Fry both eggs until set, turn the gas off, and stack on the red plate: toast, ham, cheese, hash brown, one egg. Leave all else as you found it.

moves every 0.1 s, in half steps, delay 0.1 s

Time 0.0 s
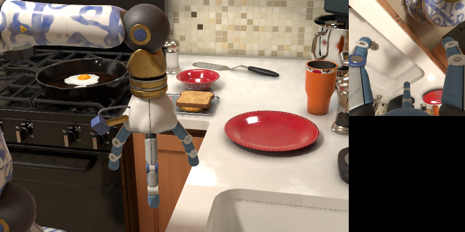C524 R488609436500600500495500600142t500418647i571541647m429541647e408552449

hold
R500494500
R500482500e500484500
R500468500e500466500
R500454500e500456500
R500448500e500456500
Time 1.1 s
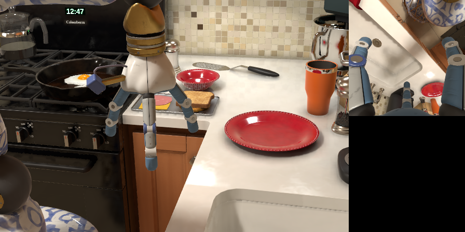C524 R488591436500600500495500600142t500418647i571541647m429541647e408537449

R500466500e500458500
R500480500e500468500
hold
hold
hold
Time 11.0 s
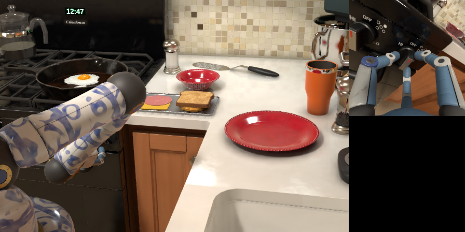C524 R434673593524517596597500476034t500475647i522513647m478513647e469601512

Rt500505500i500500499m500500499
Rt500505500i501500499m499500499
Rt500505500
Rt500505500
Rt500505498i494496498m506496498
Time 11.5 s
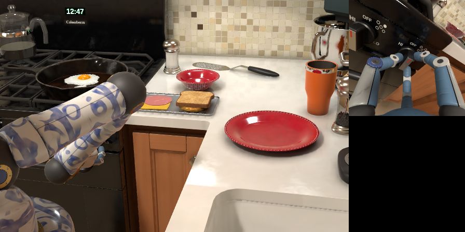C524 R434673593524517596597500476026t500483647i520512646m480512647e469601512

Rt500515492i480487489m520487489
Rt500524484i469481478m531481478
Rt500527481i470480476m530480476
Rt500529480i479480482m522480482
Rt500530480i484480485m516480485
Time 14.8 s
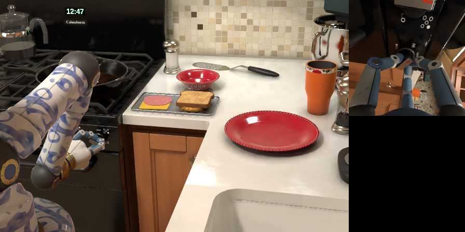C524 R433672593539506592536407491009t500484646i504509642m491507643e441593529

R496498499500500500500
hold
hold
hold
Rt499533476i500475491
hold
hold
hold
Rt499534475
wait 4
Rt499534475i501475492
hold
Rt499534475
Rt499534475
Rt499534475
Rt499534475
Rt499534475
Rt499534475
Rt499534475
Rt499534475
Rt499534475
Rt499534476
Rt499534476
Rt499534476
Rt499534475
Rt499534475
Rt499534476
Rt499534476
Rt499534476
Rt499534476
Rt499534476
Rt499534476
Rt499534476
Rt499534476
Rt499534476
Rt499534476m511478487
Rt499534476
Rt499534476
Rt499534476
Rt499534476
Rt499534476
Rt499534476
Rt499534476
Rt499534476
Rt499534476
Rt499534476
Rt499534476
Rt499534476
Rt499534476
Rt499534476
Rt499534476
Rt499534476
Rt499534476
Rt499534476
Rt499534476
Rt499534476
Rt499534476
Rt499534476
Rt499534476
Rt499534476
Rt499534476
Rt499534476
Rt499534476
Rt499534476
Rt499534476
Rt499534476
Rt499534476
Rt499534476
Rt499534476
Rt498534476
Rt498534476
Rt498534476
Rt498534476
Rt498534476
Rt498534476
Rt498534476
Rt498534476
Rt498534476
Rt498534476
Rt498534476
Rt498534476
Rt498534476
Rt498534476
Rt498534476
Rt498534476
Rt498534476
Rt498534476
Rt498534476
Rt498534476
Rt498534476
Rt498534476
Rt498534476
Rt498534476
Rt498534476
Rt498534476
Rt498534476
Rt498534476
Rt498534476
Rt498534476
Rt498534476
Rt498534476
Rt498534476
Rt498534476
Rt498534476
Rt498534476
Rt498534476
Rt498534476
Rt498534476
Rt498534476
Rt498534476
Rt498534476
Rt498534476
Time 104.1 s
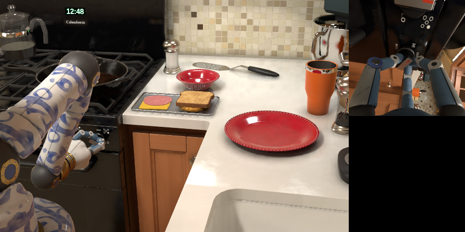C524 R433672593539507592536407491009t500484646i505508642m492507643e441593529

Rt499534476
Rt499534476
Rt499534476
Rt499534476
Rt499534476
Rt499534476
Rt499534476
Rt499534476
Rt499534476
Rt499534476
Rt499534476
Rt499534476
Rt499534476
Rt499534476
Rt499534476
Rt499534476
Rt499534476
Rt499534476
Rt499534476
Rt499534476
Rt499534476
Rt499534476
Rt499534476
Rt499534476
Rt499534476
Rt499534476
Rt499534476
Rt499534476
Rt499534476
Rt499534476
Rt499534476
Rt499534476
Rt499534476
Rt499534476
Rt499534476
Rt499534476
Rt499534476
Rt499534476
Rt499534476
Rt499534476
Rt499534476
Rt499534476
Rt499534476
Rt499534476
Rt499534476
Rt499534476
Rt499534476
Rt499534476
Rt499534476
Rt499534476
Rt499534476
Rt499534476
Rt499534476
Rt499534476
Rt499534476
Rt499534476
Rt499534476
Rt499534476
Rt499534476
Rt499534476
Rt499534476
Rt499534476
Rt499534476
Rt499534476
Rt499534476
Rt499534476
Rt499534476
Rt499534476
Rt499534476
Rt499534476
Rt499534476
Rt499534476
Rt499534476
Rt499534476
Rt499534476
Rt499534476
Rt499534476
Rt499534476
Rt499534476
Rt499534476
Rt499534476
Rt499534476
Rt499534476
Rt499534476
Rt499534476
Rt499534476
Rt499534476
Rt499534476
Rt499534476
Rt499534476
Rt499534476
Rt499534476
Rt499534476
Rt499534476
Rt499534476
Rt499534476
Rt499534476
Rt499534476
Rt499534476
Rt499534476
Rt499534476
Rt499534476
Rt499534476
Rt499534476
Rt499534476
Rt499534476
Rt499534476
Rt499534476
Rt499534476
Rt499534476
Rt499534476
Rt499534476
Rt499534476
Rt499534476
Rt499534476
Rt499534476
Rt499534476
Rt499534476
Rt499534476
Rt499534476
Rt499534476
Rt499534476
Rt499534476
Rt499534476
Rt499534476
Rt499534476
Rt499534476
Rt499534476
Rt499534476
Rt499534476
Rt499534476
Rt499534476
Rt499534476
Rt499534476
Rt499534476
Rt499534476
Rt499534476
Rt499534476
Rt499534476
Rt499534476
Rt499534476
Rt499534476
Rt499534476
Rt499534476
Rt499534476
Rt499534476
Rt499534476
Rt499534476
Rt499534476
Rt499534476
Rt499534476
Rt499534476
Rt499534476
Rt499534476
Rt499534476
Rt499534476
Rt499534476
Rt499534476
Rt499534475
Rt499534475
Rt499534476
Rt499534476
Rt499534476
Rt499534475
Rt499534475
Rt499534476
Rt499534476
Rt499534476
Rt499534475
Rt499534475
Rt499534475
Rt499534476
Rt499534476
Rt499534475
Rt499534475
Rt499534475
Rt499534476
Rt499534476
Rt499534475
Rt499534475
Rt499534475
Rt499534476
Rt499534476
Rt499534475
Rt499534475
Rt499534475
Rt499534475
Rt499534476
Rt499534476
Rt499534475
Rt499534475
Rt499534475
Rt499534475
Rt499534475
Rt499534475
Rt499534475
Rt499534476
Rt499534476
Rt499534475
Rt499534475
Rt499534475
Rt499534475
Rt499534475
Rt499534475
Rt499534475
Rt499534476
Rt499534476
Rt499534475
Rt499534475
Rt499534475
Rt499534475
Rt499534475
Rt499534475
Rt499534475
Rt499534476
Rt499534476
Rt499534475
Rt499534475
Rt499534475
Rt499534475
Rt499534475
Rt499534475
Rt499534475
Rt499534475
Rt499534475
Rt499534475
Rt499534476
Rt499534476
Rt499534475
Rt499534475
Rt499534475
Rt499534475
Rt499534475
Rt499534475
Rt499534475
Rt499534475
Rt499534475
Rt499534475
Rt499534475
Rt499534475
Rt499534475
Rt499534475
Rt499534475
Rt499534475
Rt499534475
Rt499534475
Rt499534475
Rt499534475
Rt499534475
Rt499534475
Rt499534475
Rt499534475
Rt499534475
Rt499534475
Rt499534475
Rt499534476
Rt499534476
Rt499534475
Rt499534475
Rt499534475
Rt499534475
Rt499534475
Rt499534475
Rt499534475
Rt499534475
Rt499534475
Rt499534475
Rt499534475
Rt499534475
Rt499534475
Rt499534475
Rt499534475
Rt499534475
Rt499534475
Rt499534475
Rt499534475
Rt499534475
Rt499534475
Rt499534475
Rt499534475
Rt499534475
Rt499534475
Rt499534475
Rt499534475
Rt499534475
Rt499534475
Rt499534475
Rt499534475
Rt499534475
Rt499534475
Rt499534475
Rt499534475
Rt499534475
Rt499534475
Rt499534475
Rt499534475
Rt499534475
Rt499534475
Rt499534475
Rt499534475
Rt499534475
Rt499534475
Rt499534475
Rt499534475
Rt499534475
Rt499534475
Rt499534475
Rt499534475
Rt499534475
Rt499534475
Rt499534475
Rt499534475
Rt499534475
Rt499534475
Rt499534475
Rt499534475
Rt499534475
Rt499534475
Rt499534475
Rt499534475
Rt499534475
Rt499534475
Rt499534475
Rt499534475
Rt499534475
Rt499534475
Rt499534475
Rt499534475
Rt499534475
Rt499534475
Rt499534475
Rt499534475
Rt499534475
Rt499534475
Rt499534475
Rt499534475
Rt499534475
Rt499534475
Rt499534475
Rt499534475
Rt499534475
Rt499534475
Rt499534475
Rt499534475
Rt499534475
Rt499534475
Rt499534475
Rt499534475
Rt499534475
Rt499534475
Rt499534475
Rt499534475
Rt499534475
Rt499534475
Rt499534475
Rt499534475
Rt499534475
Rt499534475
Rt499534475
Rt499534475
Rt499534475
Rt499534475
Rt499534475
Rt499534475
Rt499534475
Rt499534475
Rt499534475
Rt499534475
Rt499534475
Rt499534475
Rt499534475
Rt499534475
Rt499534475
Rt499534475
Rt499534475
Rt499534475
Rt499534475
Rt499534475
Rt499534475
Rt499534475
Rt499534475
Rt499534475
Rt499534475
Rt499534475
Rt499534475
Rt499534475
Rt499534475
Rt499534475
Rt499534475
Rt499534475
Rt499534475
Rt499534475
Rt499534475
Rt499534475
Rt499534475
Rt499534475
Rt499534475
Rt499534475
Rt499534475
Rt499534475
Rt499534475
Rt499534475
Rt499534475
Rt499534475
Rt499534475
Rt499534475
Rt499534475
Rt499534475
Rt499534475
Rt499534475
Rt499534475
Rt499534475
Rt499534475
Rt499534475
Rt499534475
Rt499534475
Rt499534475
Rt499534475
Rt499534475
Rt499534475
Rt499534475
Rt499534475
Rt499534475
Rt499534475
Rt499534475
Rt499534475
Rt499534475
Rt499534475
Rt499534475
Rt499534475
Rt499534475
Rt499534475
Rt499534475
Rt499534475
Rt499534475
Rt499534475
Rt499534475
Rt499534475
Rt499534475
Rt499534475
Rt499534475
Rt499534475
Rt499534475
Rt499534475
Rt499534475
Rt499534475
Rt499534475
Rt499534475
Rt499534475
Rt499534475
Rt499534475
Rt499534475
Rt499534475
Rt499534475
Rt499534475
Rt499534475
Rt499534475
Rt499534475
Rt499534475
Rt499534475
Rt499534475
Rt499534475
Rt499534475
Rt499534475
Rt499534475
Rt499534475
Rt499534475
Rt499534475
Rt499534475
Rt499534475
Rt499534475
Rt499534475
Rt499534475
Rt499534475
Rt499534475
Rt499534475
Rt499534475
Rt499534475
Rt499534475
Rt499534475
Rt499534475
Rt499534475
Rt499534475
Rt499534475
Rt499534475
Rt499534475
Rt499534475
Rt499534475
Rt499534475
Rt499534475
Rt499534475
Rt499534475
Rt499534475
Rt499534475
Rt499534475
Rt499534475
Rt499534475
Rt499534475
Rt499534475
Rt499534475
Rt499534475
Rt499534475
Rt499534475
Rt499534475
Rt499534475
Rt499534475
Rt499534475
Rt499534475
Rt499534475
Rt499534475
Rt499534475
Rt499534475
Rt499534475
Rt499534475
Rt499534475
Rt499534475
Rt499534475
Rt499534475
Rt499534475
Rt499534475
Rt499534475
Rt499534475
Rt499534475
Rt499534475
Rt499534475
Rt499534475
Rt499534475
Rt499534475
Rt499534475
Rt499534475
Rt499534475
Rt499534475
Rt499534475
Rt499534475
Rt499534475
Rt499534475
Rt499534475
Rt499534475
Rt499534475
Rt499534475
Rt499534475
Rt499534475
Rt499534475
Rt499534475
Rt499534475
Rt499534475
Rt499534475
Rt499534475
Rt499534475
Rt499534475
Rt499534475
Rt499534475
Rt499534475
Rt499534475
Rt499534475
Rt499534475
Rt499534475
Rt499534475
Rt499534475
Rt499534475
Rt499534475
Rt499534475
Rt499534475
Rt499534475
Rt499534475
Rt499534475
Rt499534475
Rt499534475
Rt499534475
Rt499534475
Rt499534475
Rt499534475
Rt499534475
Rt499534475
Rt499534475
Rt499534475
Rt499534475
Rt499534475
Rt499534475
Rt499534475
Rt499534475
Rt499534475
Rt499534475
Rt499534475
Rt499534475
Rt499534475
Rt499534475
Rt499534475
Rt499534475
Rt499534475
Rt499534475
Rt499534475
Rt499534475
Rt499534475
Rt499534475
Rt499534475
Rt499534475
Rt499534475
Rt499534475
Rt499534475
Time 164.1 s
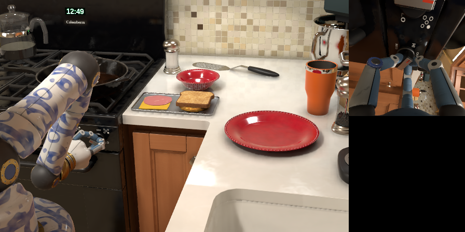C524 R433672593539506592536407491009t500483646i505508642m492507643e441593529

Rt499534475
Rt499534475
Rt499534475
Rt499534475
Rt499534475
Rt499534475
Rt499534475
Rt499534475
Rt499534475
Rt499534475
Rt499534475
Rt499534475
Rt499534475
Rt499534475
Rt499534475
Rt499534475
Rt499534475
Rt499534475
Rt499534475
Rt499534475
Rt499534475
Rt499534475
Rt499534475
Rt499534475
Rt499534475
Rt499534475
Rt499534475
Rt499534475
Rt499534475
Rt499534475
Rt499534475
Rt499534475
Rt499534475
Rt499534475
Rt499534475
Rt499534475
Rt499534475
Rt499534475
Rt499534475
Rt499534475
Rt499534475
Rt499534475
Rt499534475
Rt499534475
Rt499534475
Rt499534475
Rt499534475
Rt499534475
Rt499534475
Rt499534475
Rt499534475
Rt499534475
Rt499534475
Rt499534475
Rt499534475
Rt499534475
Rt499534475
Rt499534475
Rt499534475
Rt499534475
Rt499534475
Rt499534475
Rt499534475
Rt499534475
Rt499534475
Rt499534475
Rt499534475
Rt499534475
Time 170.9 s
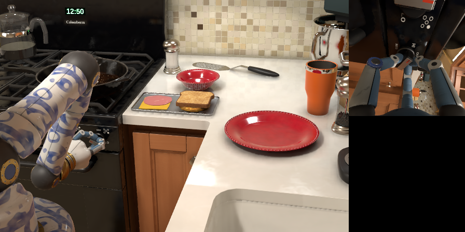C524 R433672593539506592536407491009t500483646i505508642m492507643e441593529

Rt499534475
Rt499534475
Rt499534475
Rt499534475
Rt499534475
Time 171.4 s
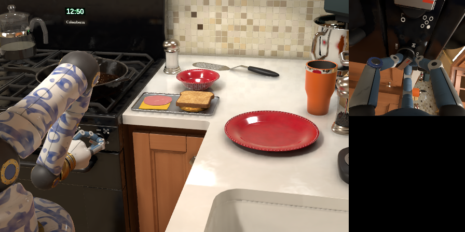C524 R433672593539506592536407491009t500483646i505508642m492507643e441593529

Rt499534475
Rt499534475
Rt499534475
Rt499534475
Rt499534475
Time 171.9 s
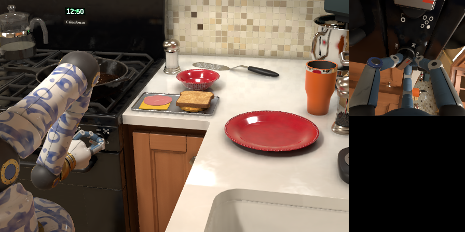C524 R433672593539506592536407491009t500483646i505508642m492507643e441593529

Rt499534475
Rt499534475
Rt499534475
Rt499534475
Rt499534475
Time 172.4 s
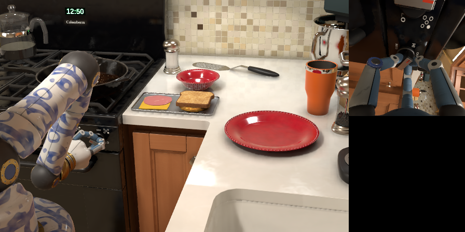C524 R433672593539506592536407491009t500483646i505508642m492507643e441593529

Rt499534475
Rt499534475
Rt499534475
Rt499534475
Rt499534475
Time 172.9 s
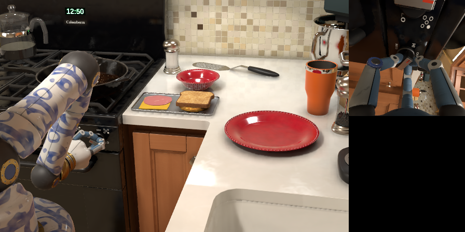C524 R433672593539506592536407491009t500483646i505508642m492507643e441593529

Rt499534475
Rt499534475
Rt499534475
Rt499534475
Rt499534475
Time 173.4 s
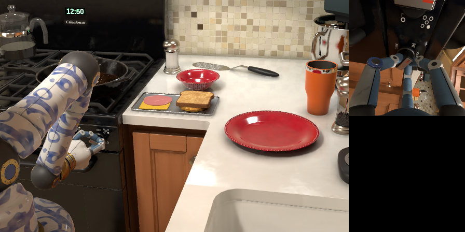C524 R433672593539506592536407491009t500483646i505508642m492507643e441593529

Rt499534475
Rt499534475
Rt499534475
Rt499534475
Rt499534475
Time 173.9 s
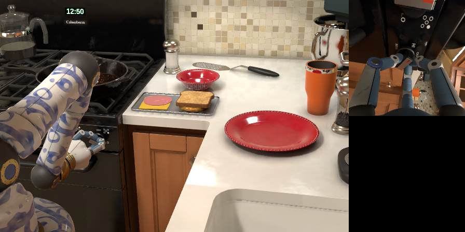C524 R433672593539506592536407491009t500483646i505508642m492507643e441593529

Rt499534475
Rt499534475
Rt499534475
Rt499534475
Rt499534475
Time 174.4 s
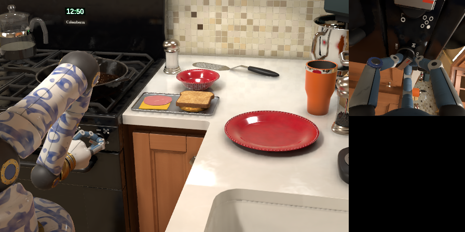C524 R433672593539506592536407491009t500483646i505508642m492507643e441593529

Rt499534475
Rt499534475
Rt499534475
Rt499534475
Rt499534475
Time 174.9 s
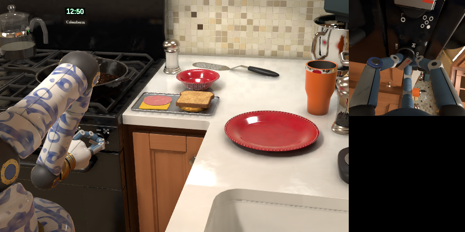C524 R433672593539506592536407491009t500483646i505508642m492507643e441593529

Rt499534475
Rt499534475
Rt499534475
Rt499534475
Rt499534475
